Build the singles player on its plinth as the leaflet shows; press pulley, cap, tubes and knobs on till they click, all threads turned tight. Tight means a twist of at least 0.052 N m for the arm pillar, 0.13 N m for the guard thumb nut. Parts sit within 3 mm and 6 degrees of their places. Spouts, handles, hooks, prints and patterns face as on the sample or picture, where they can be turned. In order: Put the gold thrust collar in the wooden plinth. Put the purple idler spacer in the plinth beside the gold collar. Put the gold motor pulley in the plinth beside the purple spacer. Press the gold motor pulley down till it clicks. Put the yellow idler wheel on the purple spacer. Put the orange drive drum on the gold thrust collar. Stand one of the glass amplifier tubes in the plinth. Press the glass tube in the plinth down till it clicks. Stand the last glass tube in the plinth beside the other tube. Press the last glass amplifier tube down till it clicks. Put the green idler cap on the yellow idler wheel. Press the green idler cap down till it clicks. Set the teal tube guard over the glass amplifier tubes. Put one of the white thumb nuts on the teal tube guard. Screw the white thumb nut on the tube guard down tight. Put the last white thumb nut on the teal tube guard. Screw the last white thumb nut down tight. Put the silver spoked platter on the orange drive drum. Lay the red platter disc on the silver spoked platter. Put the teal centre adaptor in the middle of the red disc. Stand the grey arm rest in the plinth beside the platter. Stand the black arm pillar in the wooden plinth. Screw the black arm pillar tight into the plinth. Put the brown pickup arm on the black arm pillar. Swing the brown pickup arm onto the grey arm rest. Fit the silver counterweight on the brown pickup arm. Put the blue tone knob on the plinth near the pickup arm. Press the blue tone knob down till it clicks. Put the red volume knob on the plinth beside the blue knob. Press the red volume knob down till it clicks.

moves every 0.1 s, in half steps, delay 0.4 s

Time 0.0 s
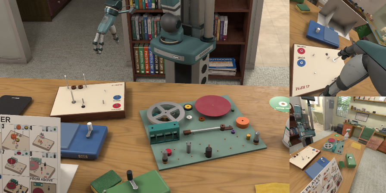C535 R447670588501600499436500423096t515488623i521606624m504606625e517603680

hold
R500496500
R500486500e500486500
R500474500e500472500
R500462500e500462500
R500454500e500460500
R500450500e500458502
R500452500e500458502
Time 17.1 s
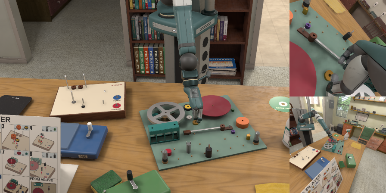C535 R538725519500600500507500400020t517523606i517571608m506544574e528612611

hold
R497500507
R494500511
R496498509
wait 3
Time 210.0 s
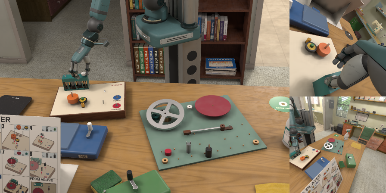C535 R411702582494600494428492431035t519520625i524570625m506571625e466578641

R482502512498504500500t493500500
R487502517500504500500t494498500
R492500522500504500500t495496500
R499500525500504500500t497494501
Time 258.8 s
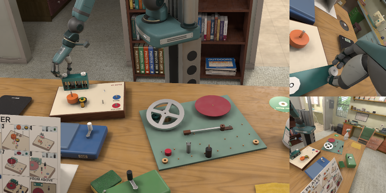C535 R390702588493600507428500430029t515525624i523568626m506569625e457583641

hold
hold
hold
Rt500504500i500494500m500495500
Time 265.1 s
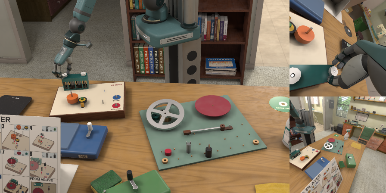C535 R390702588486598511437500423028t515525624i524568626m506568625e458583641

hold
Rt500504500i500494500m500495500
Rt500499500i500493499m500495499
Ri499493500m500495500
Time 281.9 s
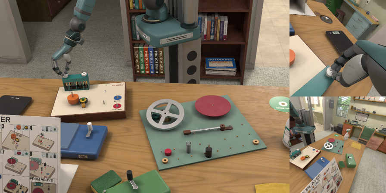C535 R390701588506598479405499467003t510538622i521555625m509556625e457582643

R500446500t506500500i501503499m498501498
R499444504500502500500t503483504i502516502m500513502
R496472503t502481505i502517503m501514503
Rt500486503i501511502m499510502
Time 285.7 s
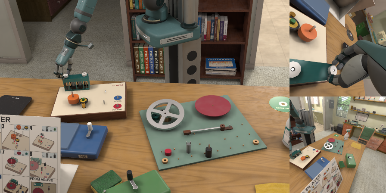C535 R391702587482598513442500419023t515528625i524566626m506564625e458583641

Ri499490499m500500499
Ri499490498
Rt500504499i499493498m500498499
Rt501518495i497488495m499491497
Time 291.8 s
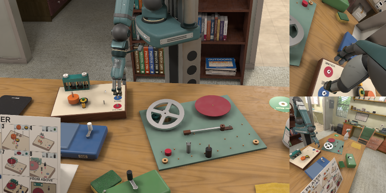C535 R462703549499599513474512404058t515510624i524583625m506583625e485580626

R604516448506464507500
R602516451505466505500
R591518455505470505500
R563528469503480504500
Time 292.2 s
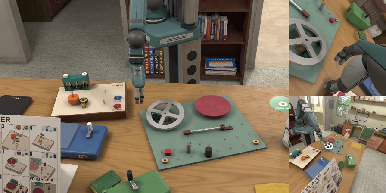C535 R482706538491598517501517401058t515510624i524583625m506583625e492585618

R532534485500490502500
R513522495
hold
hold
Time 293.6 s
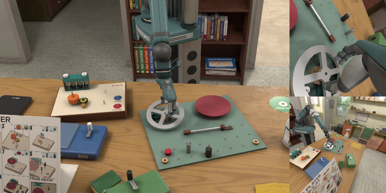C535 R507714526480596517529523407058t515510624i524583625m506583625e503596607

R499534504498500500500
R499528504
R499524506498500500500
R501520504
R500512502
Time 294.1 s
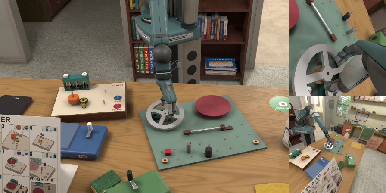C535 R507718527480597517529522407058t515510624i524583625m506583625e503597606

hold
R500500502
Rt500506500i500495500m500495500
hold
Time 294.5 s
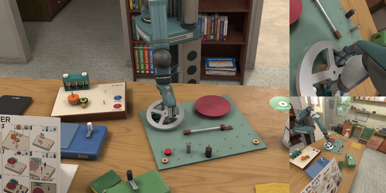C535 R507723527480597516529521407058t515510624i524583625m506583625e503600604

Rt500506500i500495500m500495500
Rt500504500i500495500m500495500
Rt500504500i500495500m500495500
Rt500504500i500495500m500495500
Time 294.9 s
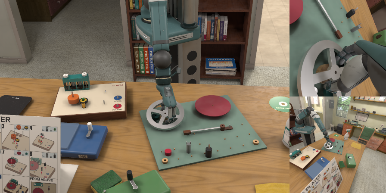C535 R507724527480597515529521407056t515511624i524582626m506582625e503600604

Rt500499500i500495500m500495500
Ri500495500m500495500
Rt500505499i500497499m500497499
Rt501519496i499492498m500492497
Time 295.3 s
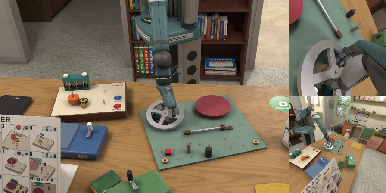C535 R507724528480597515529521407043t515517624i524575626m506575625e503600604

Rt502531492i499486496m500487495
Rt503533490i498484495m499485494
Rt503532490i498482495m499484494
Rm499483494
Rm499483494
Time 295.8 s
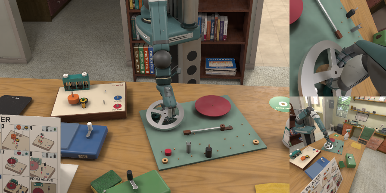C535 R507724527480597515529521407037t515520624i523571625m506571625e503600604

hold
hold
R500488500498500500500t504536487i499481494m498483493
R500480502494498501500i499480494
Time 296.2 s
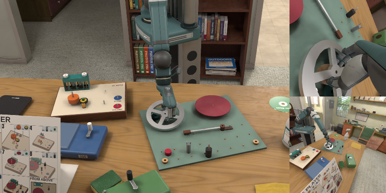C535 R507724527480597515529521407033t515522624i523570625m507570625e503600604

R500478502490496502500t504537486
R501482504486494503500
R501482504486494503500
R501482504484494503500
R501486504484492503500
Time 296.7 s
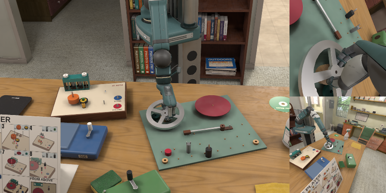C535 R507722527480597514530519407033t515522624i523570625m507570625e503599605

R501486504484492503500
R501488504488494502500
R501490504490496502500
R500492502
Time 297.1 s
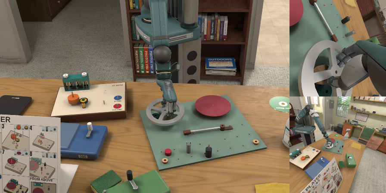C535 R507719528477597502534510406033t515522624i523570625m507570625e503595607

hold
hold
R487480505500502500500
R471462508500506500500
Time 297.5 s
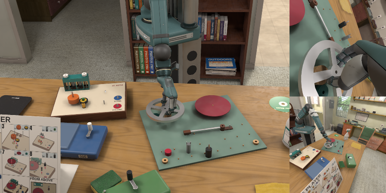C535 R507717528475597492538502407033t515522624i523570625m507570625e504593609

R440464518500512500500
R411474524500518500500
R397478527500520500500
R394478530500520500500
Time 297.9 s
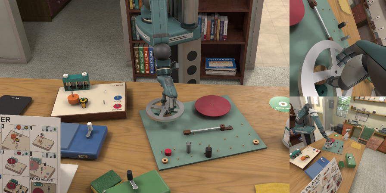C535 R506715528475596491537501407033t515522624i523570625m507570625e503592610

R392480530500522502500
R389480528500522500500
R392480530500522500500
R392478530500522500500
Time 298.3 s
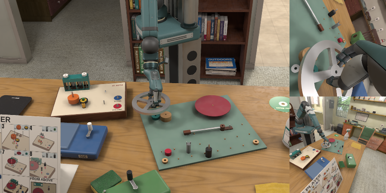C535 R490710533474596494526501404033t515522624i523570625m507570625e496587615

R390478530500522502500
R390480530500522502500
R390480530500522500500
R392478530500522500500
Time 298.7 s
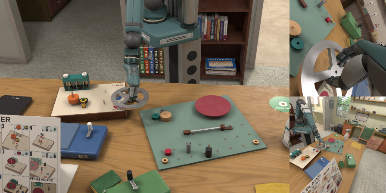C535 R468706539474596498510501401033t515522624i523570625m507570625e487584620

R390478530500522500500
R390478530500522502500
R390478532500520502500
R394480530500520502500
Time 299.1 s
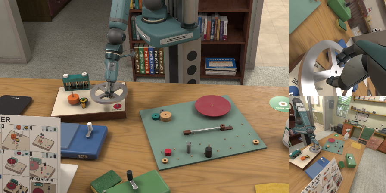C535 R445702545474596503493501400033t515522624i523570625m507570625e479582625

R402492528500518500500
R413508526500516500500
R444522517500510502500
R475532509
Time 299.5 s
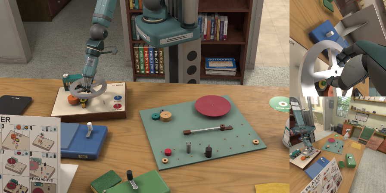C535 R422698551474596507477501403033t515522624i523570625m507570625e471583628

R495522503
hold
hold
hold
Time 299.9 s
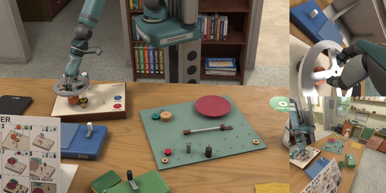C535 R404701556476596510466501406033t515522624i523570625m507570625e463588628

hold
hold
R502496502
R502498502
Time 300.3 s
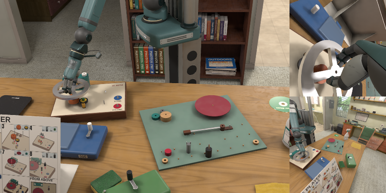C535 R404703556475596510467501406033t515522624i523570625m507570625e462588627

R502504500
R500510500
R500518500
R500524500
R500528500
R500526502
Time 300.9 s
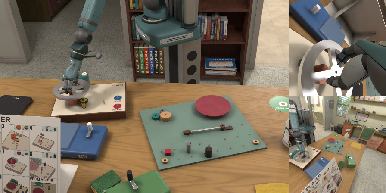C535 R404704556475596510467501406033t515522624i523570625m507570625e462588627

R500514502
hold
hold
R500498500
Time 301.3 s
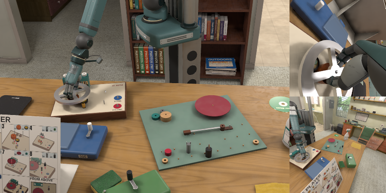C535 R404710556475596510467501406033t515522624i523570625m507570625e460591625

Rt504535487i499482495m498484494
R500500500t504532489i500483496m498485495
R500504502t503524493i500487497m499489497
Rt500508498i500495499m500496499
Rt499499500i499501500m500501500
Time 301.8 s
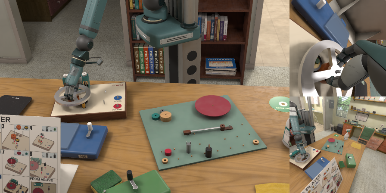C535 R404712556475596510467501406033t515522624i523570625m507570625e460593624

Rt499497500i499503500m500503500
Rt499496500i500504500m500505500
Rt500493500i501508500m500508500
R500500500t500496500i501508500m499506500
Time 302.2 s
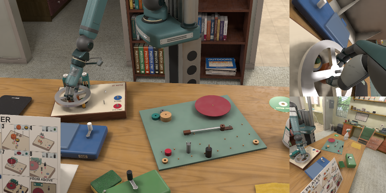C535 R404712556475596510467501406034t516522624i523571626m507570625e459593624

Ri501502500m499503500
Rt500501500m499500500
hold
hold
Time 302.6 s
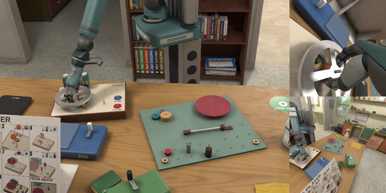C535 R404712556475596510467501406044t515517624i523576626m507576625e460593624

hold
R500496500
R502478500500500500500
R506458501500498502500
R522448500505488505500
R544450493510476508500t500506500i500494500m500494500
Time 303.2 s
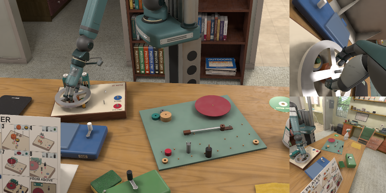C535 R404712556475596510467501406048t515516624i524578626m506578625e459593624

R573472489517458515500t500512500i500487500m500488500
R598498488522444520500i500487500m500488500
R610510488523438522500t500511500i500494500m500490500
R612514488521436522500t500503500i500495500
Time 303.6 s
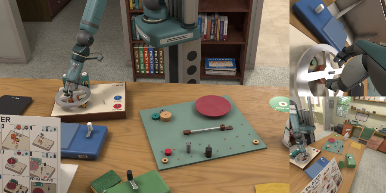C535 R406705556473596510470502405048t515516624i524578626m506578625e463588627

R612514490521434524500t500503500m500497500
R613514492519434525500i500497499m500498499
R613512492517434523500t501510497i499494498m500494498
R615512491517432523500t500503499i499498499m500498499
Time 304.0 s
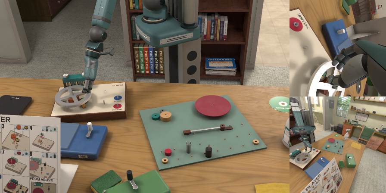C535 R424702554456589510507514401023t515527624i524565626m506566626e472583627

R613514494515430525500t501509498i499495499m500496499
R611514494513430526500t499496502i500503501m500503501
R611514496513430524500i501503501
R610514498511430524500
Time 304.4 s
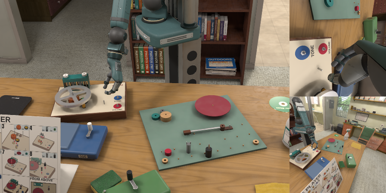C535 R447704552438579495548533419015t516532624i524561625m506561625e482581625

R608512501509430525500
R609512503509430525500
R607512505507430525500
R606514509505430525500
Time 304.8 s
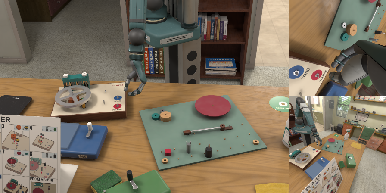C535 R470707550433568468573552456013t515533624i523561625m506561625e492581623

R605512514505430524500
R605512516503430524500
R604512520503428524500
R601512526503428524500
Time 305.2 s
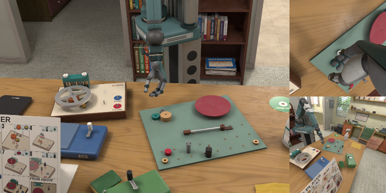C535 R493709549446558440573568500016t515531625i524562625m506562625e501581622

R599512533500430522500
R595512536498430523500
R591512537498432521500
R585512536500438518500
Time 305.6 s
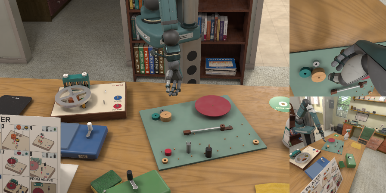C535 R516712552474553419549579536016t515531625i524562625m506562625e511582622

R567508527499452515500
R547506519500466510500
R525502511499482504500
R509500504
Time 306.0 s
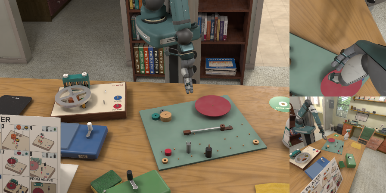C535 R537714559509551414511585552016t515531625i524562625m506562625e520583623

R502500502500500500500
hold
R500502500
R498518502
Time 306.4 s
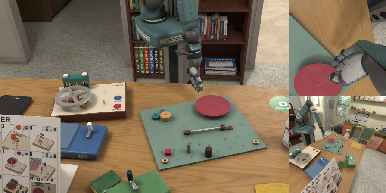C535 R548716563528552419490585551016t515531625i524562625m506562625e524583624

R498534502
R501540496
R504536489
R510522480
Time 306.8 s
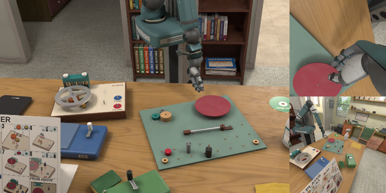C535 R549716563528552419490585551016t515531625i524562625m506562625e525583624

R513508475
R512500477495500497500
R505498487489500494500
R501496496482500491500
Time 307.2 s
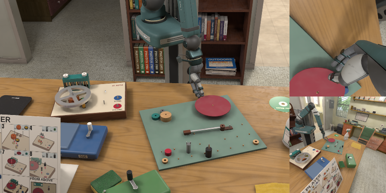C535 R549725561528552419490585551016t515531625i524562625m506562625e528590618

R500494500477500488500
R498496502475500487500
R498496502475500487500
R498496502480500490500
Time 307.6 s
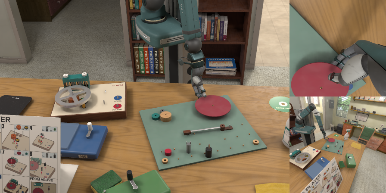C535 R551724558530544415494589545016t515531625i524562625m506562625e528592617

R500498502484500493500
R502504500489500494500
R502508500493500495500
hold
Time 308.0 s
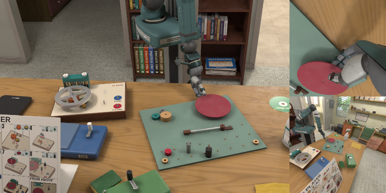C535 R551723558532526409502596528016t515531625i524562625m506562625e529594615

hold
hold
Rt500507500i500495500m500496501
hold
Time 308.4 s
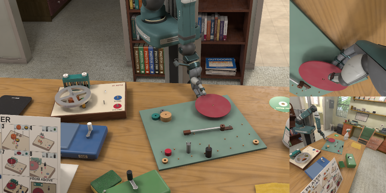C535 R551723558533520408505597523015t515531625i524562625m506561625e530597613

Rt500507499i500495500m500495500
Rt500506500i500495500m500494500
R500500500t500505500i500495500m500494500
Rt500505500i500494500m500497500
Rt501508497i499497499m500497498
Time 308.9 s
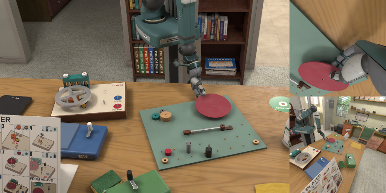C535 R551723558533520408505597523006t515537625i524558625m506558626e530597613

Rt502523490i497491496m499490494
Rt505535481i496485492m498484490
Rt505536479i496483491m498482489
Rt505536479i495482491m497481488
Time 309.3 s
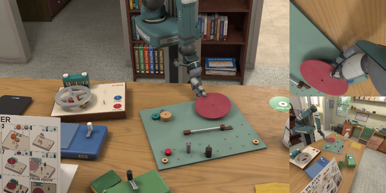C535 R551723558533520408505597523000t515539625i525554626m506554626e530597613

Ri493484492
hold
Rt506536480i497482492
Ri501481491m498482490
